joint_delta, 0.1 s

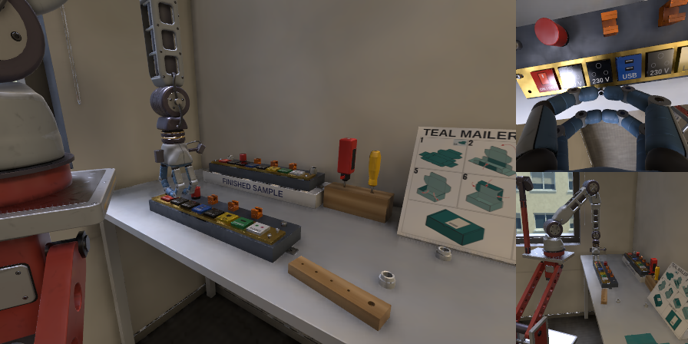R joints 46 41 138 25 1 88, 475 -256 86, 1 0 -100, -93 -36 -1, 5, tips 18 -11 130, 18 10 130, -18 6 130, -18 -7 129. Torso joints 516. Camera -221 -188 324, 88 -39 -25, -41 -91 -1

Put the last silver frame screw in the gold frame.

R407500464223538994495t500501500i500497499m500497499r500503499 T497
